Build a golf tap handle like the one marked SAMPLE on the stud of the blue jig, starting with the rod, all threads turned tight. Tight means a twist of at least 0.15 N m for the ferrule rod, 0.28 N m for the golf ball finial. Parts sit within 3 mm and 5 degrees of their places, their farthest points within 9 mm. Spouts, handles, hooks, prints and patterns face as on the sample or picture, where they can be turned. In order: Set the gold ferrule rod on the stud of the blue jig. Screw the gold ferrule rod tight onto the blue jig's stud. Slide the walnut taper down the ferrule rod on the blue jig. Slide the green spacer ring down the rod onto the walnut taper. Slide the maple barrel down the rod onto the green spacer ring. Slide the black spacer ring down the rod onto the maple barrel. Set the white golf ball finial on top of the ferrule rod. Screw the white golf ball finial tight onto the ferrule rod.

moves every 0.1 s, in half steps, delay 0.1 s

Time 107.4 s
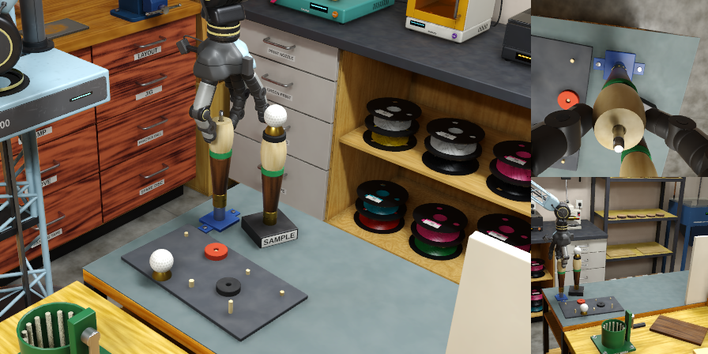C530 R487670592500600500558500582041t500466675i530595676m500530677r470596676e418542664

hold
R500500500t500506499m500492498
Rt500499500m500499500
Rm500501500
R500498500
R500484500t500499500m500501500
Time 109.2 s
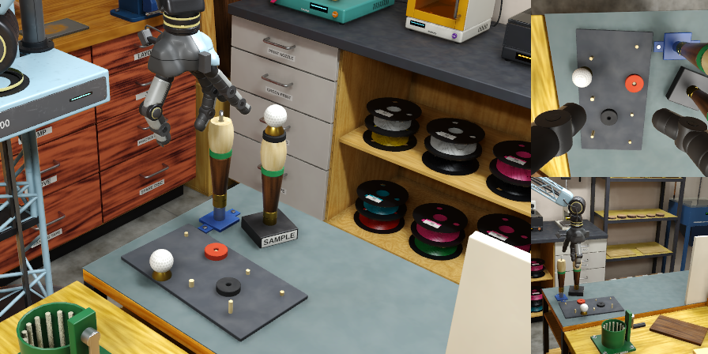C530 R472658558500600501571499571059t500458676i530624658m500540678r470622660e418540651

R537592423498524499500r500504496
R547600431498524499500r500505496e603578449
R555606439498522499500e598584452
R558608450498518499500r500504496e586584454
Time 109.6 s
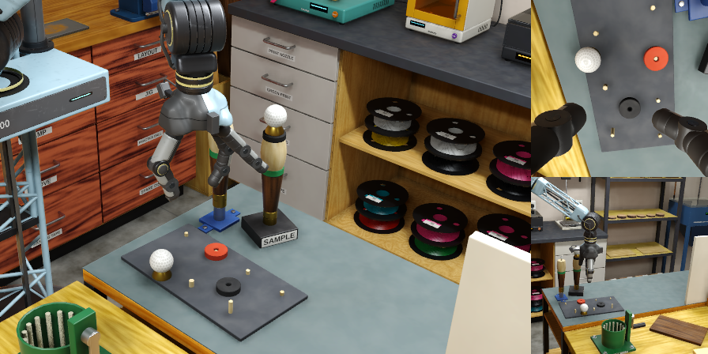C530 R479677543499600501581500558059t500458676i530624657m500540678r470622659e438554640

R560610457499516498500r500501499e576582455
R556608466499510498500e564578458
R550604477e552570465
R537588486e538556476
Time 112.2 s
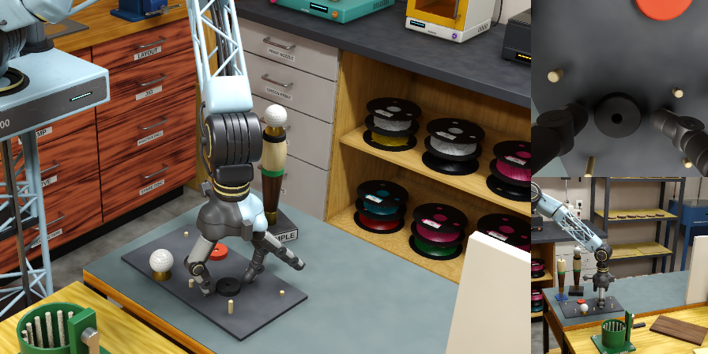C530 R494717533500600500587500550056t500459676i530622659m500538678r470625657e462583624

Rm500501500
Ri500502498m500499500
Rt500504500m500496500
Rt500505500m500495500
hold
Rt500505500m500495500
Rt500505500m500495500
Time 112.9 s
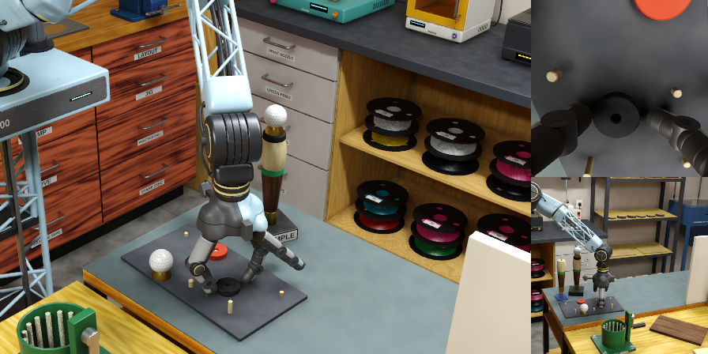C530 R494717533500600500587500550048t500463676i530621660m500534678r470625657e462583624

Rm500495500
Rt500505500m500495500
Rt500504500m500495500
Rt500501500m500498500
Rt500503499i500502498m500493498r500498501
Rt500506498i500497502m500488496r500494505
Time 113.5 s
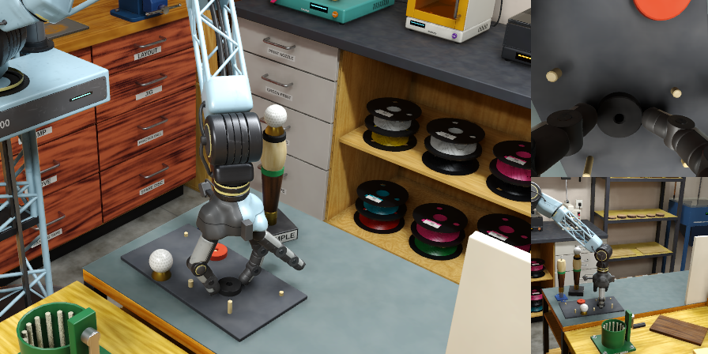C530 R494717533500600500587500550039t500468676i530621660m500530678r470625657e462583624

Rt500508498i500493505m500486496r500492506
R500492500t500509498i500492506r500492506
R500478500i500495503r500492506
R498452501501498498500i500499501r500492505
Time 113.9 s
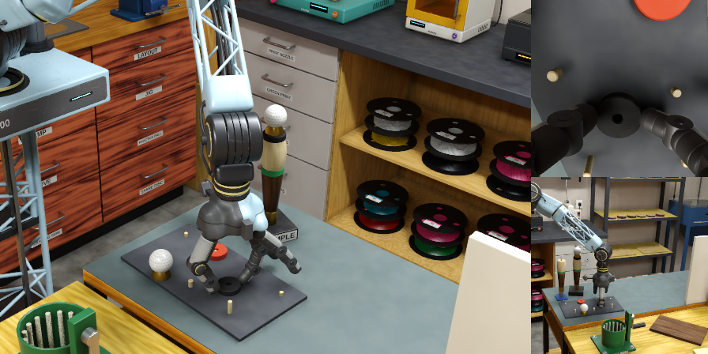C530 R494716533500600500587500550037t500468676i530609669m500528677r470616664e462583624

R495430503i500501500r500492505e477462516
R485408510500496500500r500492505e467448528
R472392517500494500500i500501499r500492505e456436535
R463382527500492500500i500498501r500492505e442424541
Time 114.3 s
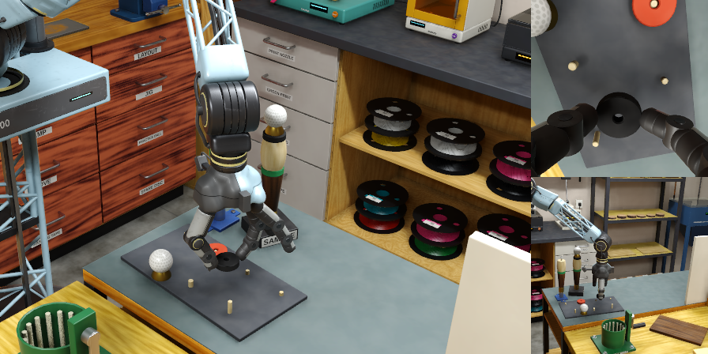C530 R493701534501600500585500552037t500468676i530608670m500528677r470607670e457576627

R459382532500492500500t500507499i500496502m500490498r500492504e437424544
R467384540501490502500t500506499i500496503m500494499r500492504e435428545
R476392541501490502500t500497502i500518486m500506504r500524483e440438543
R486434527t500499502m500504504
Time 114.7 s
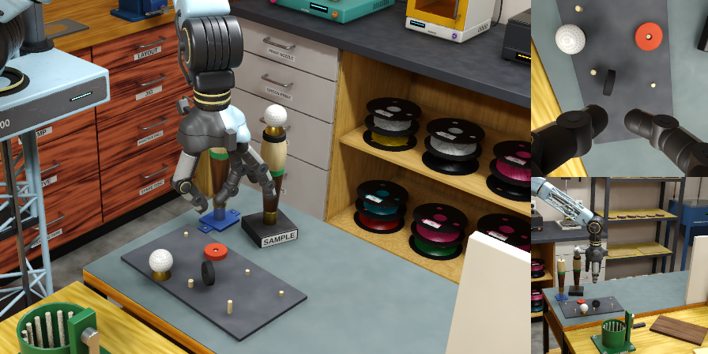C530 R486677541501600500582499557013t500478674i530606672m500514674r470598675e444560636

R495478509t500501502i500516487m500502503
Rm500497501
R500500500500500500500t500504500m500495500r500503498
Rt500505500m500495500
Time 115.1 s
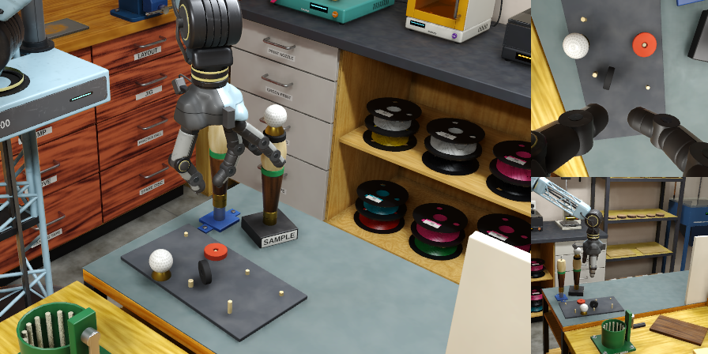C530 R485671543500600500581500559016t500478676i530622660m500517678r470624657e440555640

Rt500505500m500495500
Rt500505500m500495500
Rt500505500m500495500
R500500500t500505500m500495500
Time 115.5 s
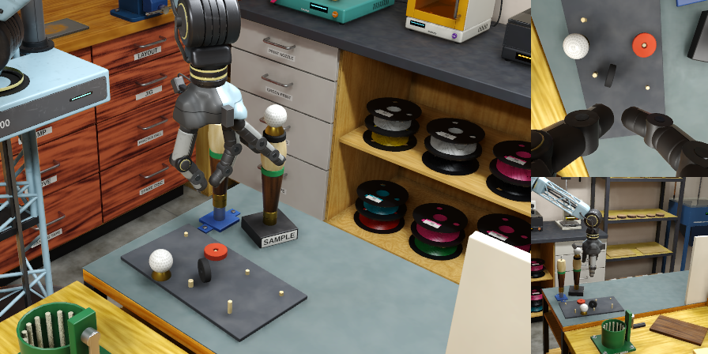C530 R484671544501600500581499559005t500483676i530623659m500511678r470625657e439555640

Rt500502500i500503497m500499500
R502508499502494501500t500496500m500507500
R505520497506482502500t500492500m500511500
R508534494511468505500t500489500m500513500
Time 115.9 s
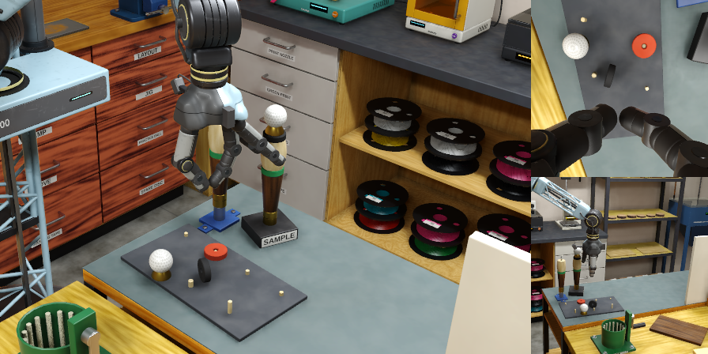C530 R485672544501600501579499561004t500484676i530623659m500512678r470625657e439555639

R510542493516452511500t500488500m500513500e529532452
R510544493517442513500t500488500m500512500e536540450
R510542495516438515500t500488500m500512500e536544454
R508538494516438517500t500488500m500512500e537544461
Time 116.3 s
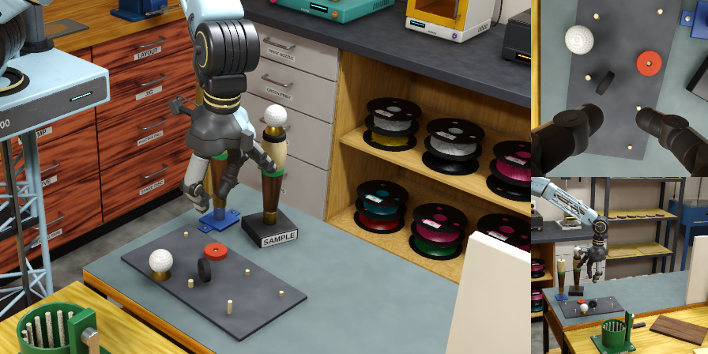C530 R486680543491599510554497584032t500472676i530622659m500527678r470625657e445561630

R509536496513438519500t500488500m500511500e536544469
R509538496511440520500e537544480
R509538498508440521500t500495500e538546492
R509540498506440523500e537546502
